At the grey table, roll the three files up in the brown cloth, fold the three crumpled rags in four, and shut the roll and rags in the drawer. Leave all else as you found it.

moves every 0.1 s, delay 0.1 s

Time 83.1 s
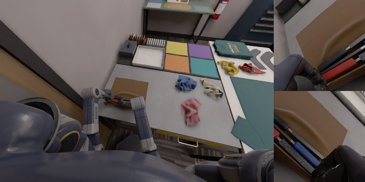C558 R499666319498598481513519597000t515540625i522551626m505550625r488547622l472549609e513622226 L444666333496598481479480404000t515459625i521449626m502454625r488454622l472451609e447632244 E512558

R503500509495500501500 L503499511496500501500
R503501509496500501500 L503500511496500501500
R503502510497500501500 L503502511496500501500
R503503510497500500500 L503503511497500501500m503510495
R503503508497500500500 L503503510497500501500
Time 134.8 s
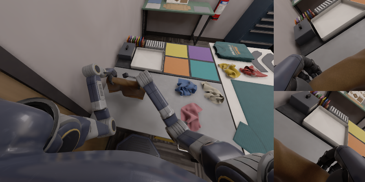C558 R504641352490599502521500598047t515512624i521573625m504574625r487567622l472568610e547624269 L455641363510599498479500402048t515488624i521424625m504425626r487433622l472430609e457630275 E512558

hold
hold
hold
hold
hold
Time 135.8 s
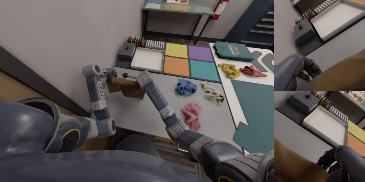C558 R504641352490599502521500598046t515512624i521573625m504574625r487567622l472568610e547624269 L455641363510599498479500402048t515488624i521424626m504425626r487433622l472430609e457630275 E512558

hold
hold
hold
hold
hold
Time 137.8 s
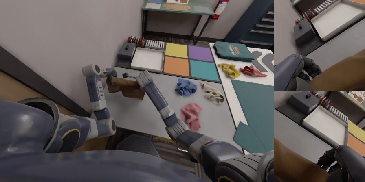C558 R504641352490599502521500598046t515512624i521573625m504574625r487567622l472568610e547624269 L455641363510599498479500402048t515487624i521424626m504425626r487433622l472430609e457630275 E512558

hold
hold
hold
hold
hold
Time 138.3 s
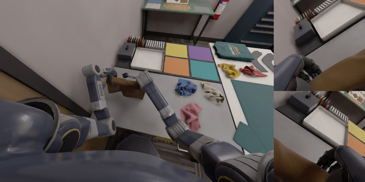C558 R504641352490599502521500598046t515512624i521573625m504574625r487567622l472568610e547624269 L455641363510599498479500402048t515488624i521424626m504425626r487433622l472430609e457630275 E512558

R500499497 L501499497
R499500494 L501500494
R498502490 L500501490
R497503486 L499502487
R497505484 L498505484
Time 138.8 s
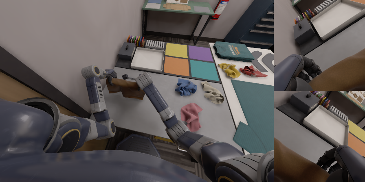C558 R503642350490599502521500598046t515512624i521573625m504574625r487567622l472568610e547625267 L455642360510599498479500402048t515487624i521424626m504425626r487433622l472430609e456631273 E512558

R497507483 L498507483
R496509483 L498509483
R496510483 L499510484
R497511484 L499511484
R497512485 L498511484
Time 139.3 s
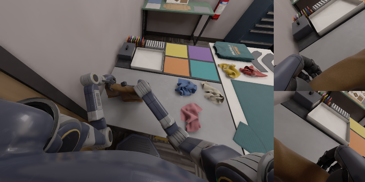C558 R502647341490599502521500598046t515512624i521573625m504574625r487567622l472568610e548628260 L453647352510599498479500402048t515487624i521424626m504425626r487433622l472430609e453633263 E512558

R497512485 L498511485
R497511485 L498512485
R497512485 L498512485
R497512485 L498512485
R497512485 L499512485
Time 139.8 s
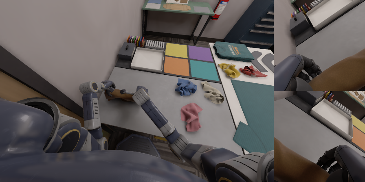C558 R500654334490599502521500598046t515512624i521573625m504574625r487567622l472568610e550631253 L451654344510599498479500402048t515487624i521424626m504425626r487433622l472430609e450633251 E512558

R497512485 L499512485
R497512485 L498512485
R496512485 L498512485
R497512486 L498512486
R497512486 L498512486
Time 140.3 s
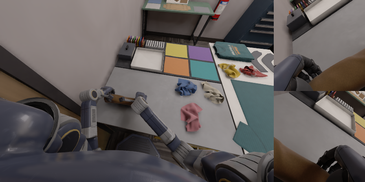C558 R498661326490599502521500598046t515512624i521573625m504574625r487567622l472568610e551632245 L450661337510599498479500402048t515488624i521424626m504425626r487433622l472430609e446631240 E512558

R497512486 L499512486e491495482
R497512487 L499511487
R497510488 L499510488
R498509490 L499509489
R498509491 L500509491
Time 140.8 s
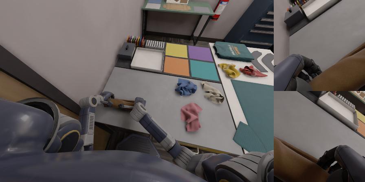C558 R497667320490599502521500598046t515512624i521573625m504574625r487567622l472568610e553633239 L448667330510599498479500402048t515487624i521424626m504425626r487433622l472430609e442628231 E512558

R498507493 L500508493
R499506495 L500506495
R499505497 L501504497
R500503498 L501503498
R500501499
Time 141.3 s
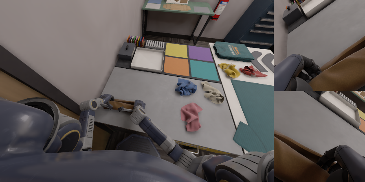C558 R496672317490599502521500598046t515512624i521573625m504574625r487567622l472568610e553633237 L448671328510599498479500402048t515487624i521424626m504425626r487433622l472430609e441627227 E512558

L501500499
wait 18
Rt501514499i500495499m500497499r500504500l500504500 Lt501486499i500507499m500502499r500495500l500496501
R499498500t500505500i500504500m500505500r501506500l500512500 Lt501496500i500498500m500496500r500488500l501490501
Rt500499500i500510500m500509500r500512500l500516500 Lt500502500i500493500m500492500r500488500l501486500
Rt500497500i500509500m500508500r501510500l501512499 Lt500503500i500493500m500492500r500489500l500489499
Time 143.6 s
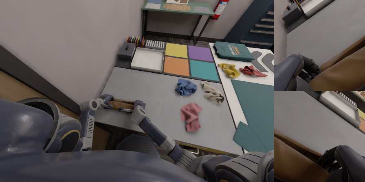C558 R496672317490599502521500598049t515513624i521577625m504578626r488572622l472577610e553633236 L448672328510599498479500402050t515487624i521421626m504422626r487424622l472423610e441626227 E512558

Ri500506500m500505500r500510500l501506499 Ll500494499
Ri500502500m500502500r500507499 Li500499500m500499500
Rr500504500
Ri500499500r500501500
R501499499 L500499499
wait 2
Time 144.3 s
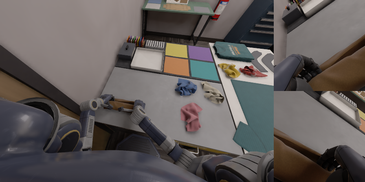C558 R496671317490599502521500598059t515510624i521583625m504584626r488584622l473586609e553633237 L448672328510599498479500402059t515490624i521416626m504417626r487417622l472414609e441626227 E512558

R500499500 L500499499
hold
R500499499
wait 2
R501496499 L500496499
R501493499501500500500 L500492499501500500500
R501488500503500499500 L501487500503500500500
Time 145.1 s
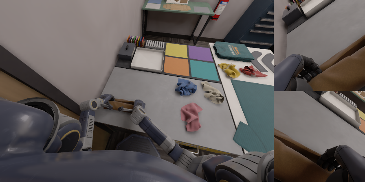C558 R496671317490599502521500598059t515510624i521583625m504584626r488584622l473586609e553633237 L448671328510599498479500402059t515490624i521416626m504417626r487416622l472414609e441626227 E512558

R501483501504500498500 L501482501505500500500
R502479504506499497500 L501479504506500500500
R504479507507499496500 L502479508508499501500
R505479511508499495500 L503479512510499502500
R505481514509498494500 L504480514510499502500
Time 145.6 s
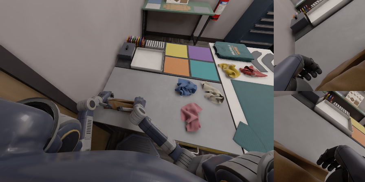C558 R497661320494599511520490597059t515510624i521583625m504584626r488584622l473586609e553633238 L448661331510599508479510403059t515490624i521416626m504417626r487416622l472414609e441626226 E512558

R505483513508498494500 L503483514509499502500
R504485511507499495500 L503485512509500502500
R503490508505499496500 L502490508506500502500
R502494504503499498500 L502494504504500501500
hold
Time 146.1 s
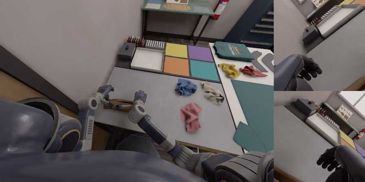C558 R500653327503597524515476596059t515510624i521583625m504584626r488584622l473586609e552633241 L450653338506597524480524405059t515490624i521416626m504417626r487416622l472414609e441626226 E512558

R501499500
L500499499
hold
B499500500
B491500500
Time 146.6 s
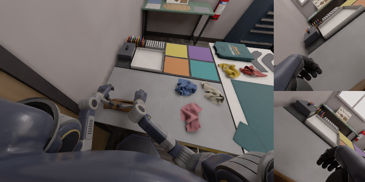C558 R500652328504597525515474595059t515510624i521583625m504584626r488584622l473586609e552633241 L450652339506597525480526406059t515490624i521416626m504417626r487416622l472414609e441626226 E512558

R500499498 B477500501
B462500501
B452500502
B448500502
B452499502
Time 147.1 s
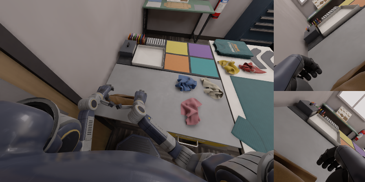C558 R500652327504597525515474595059t515510624i521583625m504584626r488584622l473586609e552633239 L450652338506597525480526406059t515490624i521416626m504417626r487416622l472414609e440626224 E512558

B462499501
B477500501
hold
hold
hold
